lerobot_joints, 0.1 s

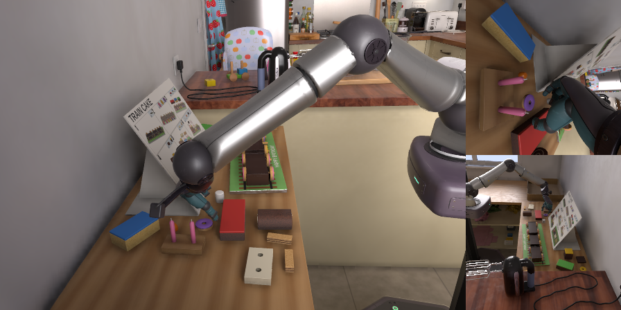R joints -37 64 -7 57 -40 73 75, 620 201 46, -28 -39 -88, 82 -58 0, 36, tips 15 11 124, 15 82 125, 6 43 74, -10 40 66, -22 39 59. Torso joints 643. Base. Camera 355 858 494, 26 -88 -40, -96 -26 -4
{"j1.pos": -36.5, "j2.pos": 63.5, "j3.pos": -7.4, "j4.pos": 57.4, "j5.pos": -39.7, "j6.pos": 73.4, "j7.pos": 75.0, "grip.pos": 38, "thumb_x.pos": 14.6, "thumb_y.pos": 11.4, "thumb_z.pos": 123.9, "index_x.pos": 14.9, "index_y.pos": 82.2, "index_z.pos": 125.4, "middle_x.pos": 6.0, "middle_y.pos": 43.4, "middle_z.pos": 74.3, "ring_x.pos": -9.6, "ring_y.pos": 40.2, "ring_z.pos": 65.8, "little_x.pos": -21.5, "little_y.pos": 39.2, "little_z.pos": 59.2, "t1.pos": 643.3, "forward.pos": 0.0, "left.pos": 0.0, "turn_left.pos": 0.0}

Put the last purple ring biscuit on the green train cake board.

{"j1.pos": -36.7, "j2.pos": 66.3, "j3.pos": -7.5, "j4.pos": 54.1, "j5.pos": -40.1, "j6.pos": 74.7, "j7.pos": 73.5, "grip.pos": 38, "thumb_x.pos": 14.7, "thumb_y.pos": 11.4, "thumb_z.pos": 123.9, "index_x.pos": 14.9, "index_y.pos": 81.8, "index_z.pos": 125.4, "middle_x.pos": 6.0, "middle_y.pos": 43.4, "middle_z.pos": 74.4, "ring_x.pos": -9.7, "ring_y.pos": 40.5, "ring_z.pos": 65.4, "little_x.pos": -21.2, "little_y.pos": 39.1, "little_z.pos": 58.5, "t1.pos": 643.4, "forward.pos": 0.0, "left.pos": 0.0, "turn_left.pos": 0.0}
